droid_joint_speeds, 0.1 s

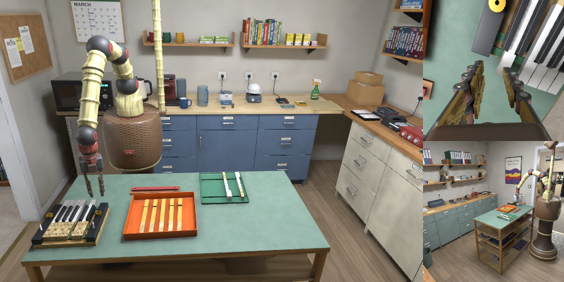R joints 7 30 35 79 -1 35 -28, 634 -72 103, -1 -1 -100, 38 -92 1, 30. Torso joints 403. Base. Camera 1715 333 853, -90 10 -42, 10 99 2

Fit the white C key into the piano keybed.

[-0.49, -0.06, 0.03, 0.07, 0.02, -0.03, -0.83, 0.77, 0.000, 0.000, 0.000, 0.00]
